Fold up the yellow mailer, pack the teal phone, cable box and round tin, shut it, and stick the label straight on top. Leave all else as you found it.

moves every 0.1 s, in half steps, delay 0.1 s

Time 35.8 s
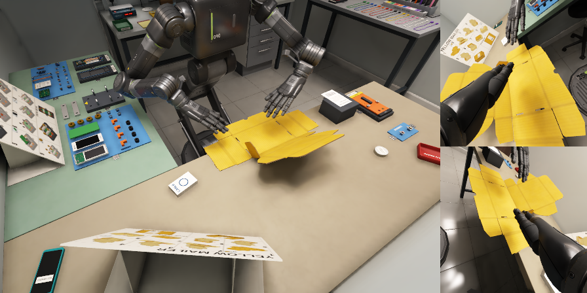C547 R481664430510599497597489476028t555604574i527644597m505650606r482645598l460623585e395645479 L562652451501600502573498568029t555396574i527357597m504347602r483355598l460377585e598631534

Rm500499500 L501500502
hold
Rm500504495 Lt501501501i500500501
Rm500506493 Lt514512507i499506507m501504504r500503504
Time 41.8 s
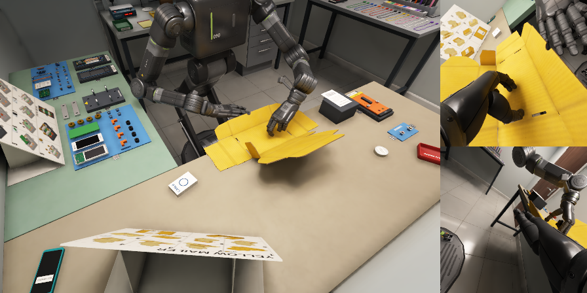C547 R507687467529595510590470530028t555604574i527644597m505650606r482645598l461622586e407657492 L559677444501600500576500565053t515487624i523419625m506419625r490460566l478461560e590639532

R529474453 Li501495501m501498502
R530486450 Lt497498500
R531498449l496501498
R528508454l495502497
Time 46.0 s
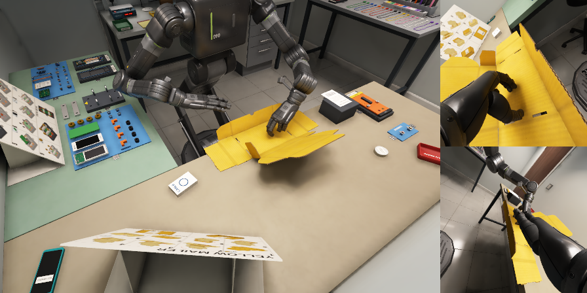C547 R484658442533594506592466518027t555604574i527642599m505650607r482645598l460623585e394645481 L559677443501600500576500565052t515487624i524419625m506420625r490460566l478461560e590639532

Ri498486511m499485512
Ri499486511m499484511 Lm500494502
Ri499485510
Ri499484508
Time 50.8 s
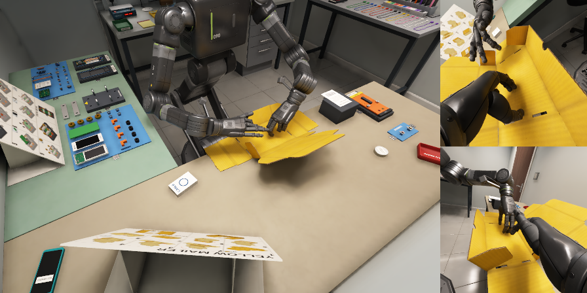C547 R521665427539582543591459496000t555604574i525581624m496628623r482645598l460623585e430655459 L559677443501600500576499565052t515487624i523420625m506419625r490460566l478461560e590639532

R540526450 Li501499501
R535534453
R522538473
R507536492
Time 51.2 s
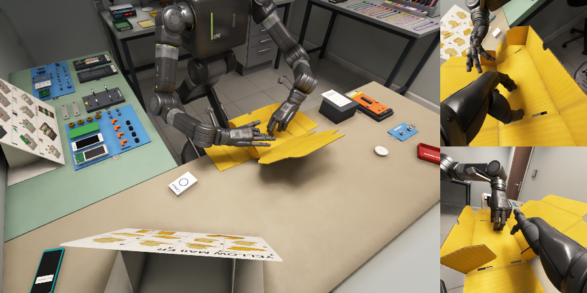C547 R528670418539581543591459496000t555604574i525581624m496628623r482645598l460623585e439653453 L559677443500600499576500565052t515487624i523421625m507419625r490460566l478461560e590639532

R494528509
R489520518
R488508524 Li501498501m500496503
R487504530501500502500r500501500
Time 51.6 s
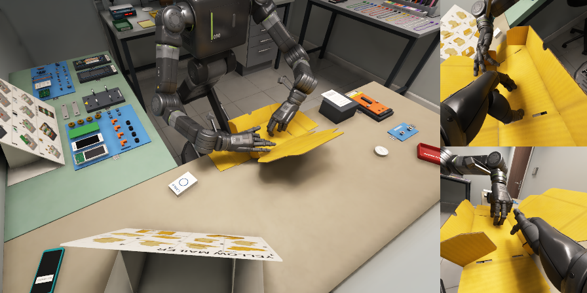C547 R527675420539582542591458496000t555604574i525581624m496628623r482645598l460623584e438655456 L559677443500600499576500565052t515487624i523421625m507419625r490460566l478461560e590639532

R485504534
R485508534
R486512531 Lt498499500i502497500m499496502
R487514530
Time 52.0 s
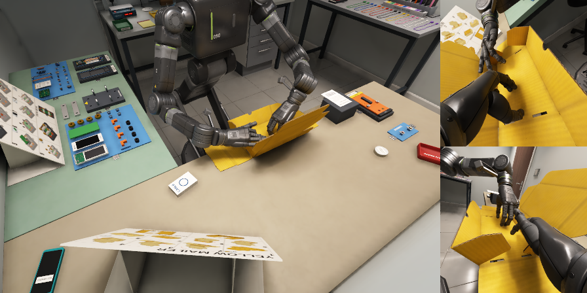C547 R525675426539582542591458497000t555604574i525581624m496628623r482645597l460624584e433657461 L559677443500600499576501565052t515487624i523421626m507419626r490460566l478461560e590639532

R486518528
R489518526 Li501497500
R494514515
Li500498500
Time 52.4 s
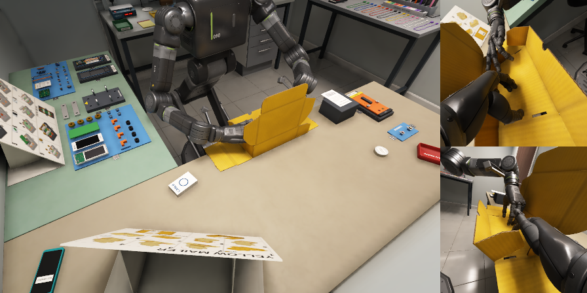C547 R522677431540582541591458497000t555604574i525581624m496628623r482645597l461624584e430658464 L559677443500600499576501565053t515487624i525420626m506419626r490460566l478461560e590639532

Lm500496501
hold
L504522505
L504500505i499499500
L502472506m501497502
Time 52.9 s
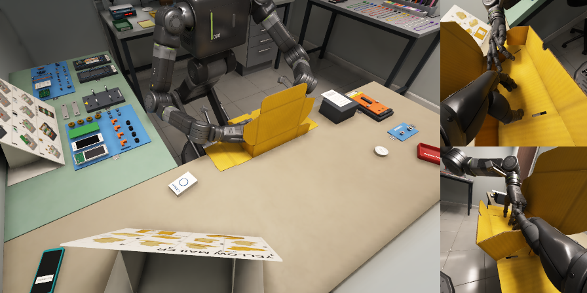C547 R522677432539582541591458497000t555604574i525581624m496628623r482645597l461624583e429658464 L559677444500600500576500565053t514486624i524418625m506418625r490460566l478461560e590639532

L497442512498496501500t501500500m501499501
L488422524492490506500t501501500i500501500m500503499
L473426550485482516500m500504499
L456432571477474522500m500503499
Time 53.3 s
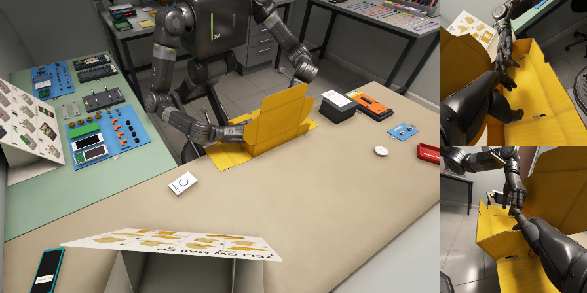C547 R522677431540582541591458497000t555604574i525581624m496628623r482645597l461624583e429658465 L557665447498600497573504569054t514486624i524418625m506417626r490460566l478461560e593638535

R498506504509500506500 L440456580471468525500i500501500
R496502505512498509500 L424482582466466525500
R495502504514496509500 L409510579465466524500
R495500504516496511500 L405532567464466522500e399576639
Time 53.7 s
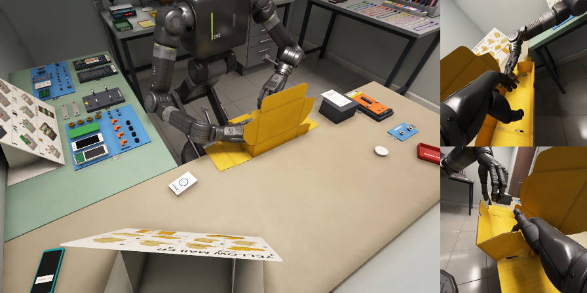C547 R522677432537582544592460497000t555604574i525581624m496628623r482645597l461624583e429657464 L544658463484595473553531579052t515487624i524419625m506420625r490460566l478461560e592647557

R495500504514498512500 L417560540467470520500e376568624
R495502504513498510500 L438582514474474515500e376550598
L461580492482480509500e408530554
L480560480488486504500e443518521
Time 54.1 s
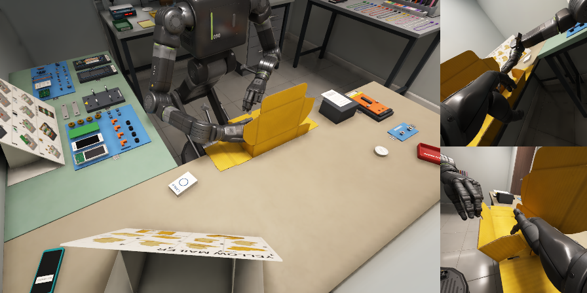C547 R521675433532581549594465496000t555604574i525581624m496628623r482645597l461624583e430656461 L528670469481584450531554579052t515487624i524419625m506420625r490460566l478461560e570660582

L501518472494494502500e480510490
L514488469
L523476468
L521480469
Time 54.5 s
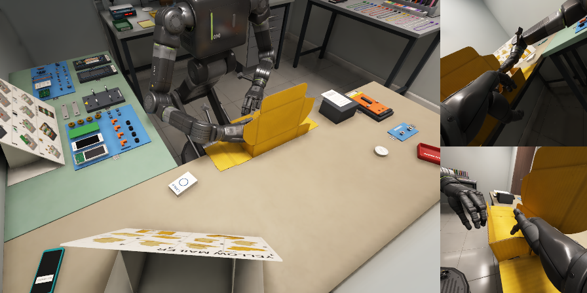C547 R521675433532581549594465496000t555604574i525581624m496628623r482645597l461624583e430656461 L528673464482582446527557578052t515487624i524419625m507420625r490460566l478461560e563662582

R499516498496500501500 L514488479
R499522496486500501500 L506496491
R501524494481500502500
R501526494481500502500 L502500499m499499500
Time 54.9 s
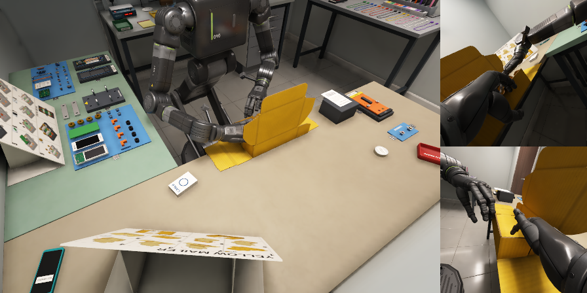C547 R521677431533586540593464501000t555604574i525581624m496628623r482645597l461624583e429656462 L530671460482582446527557578052t515487624i524419625m507420625r490460566l478461560e566662578

R501526492482500499500
R500526490482500499500 Lm499498500
R500526490483500500500
R500526490484500502500 Lm500499500
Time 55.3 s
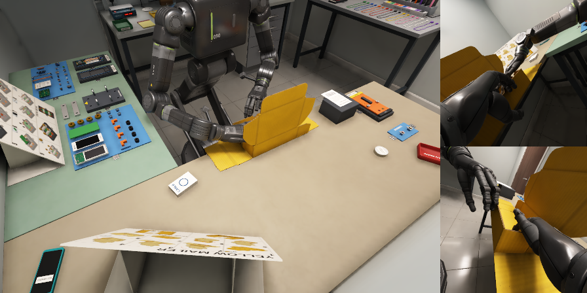C547 R521681429535590525592462507000t555604574i525581624m496628623r482645597l461624583e427657464 L530671460482582446527557578053t515487624i524419625m506419625r490460566l478461560e566662578

R499526496491500502500
R499526498t501499500 Lm501501500
hold
R498524504i500499500
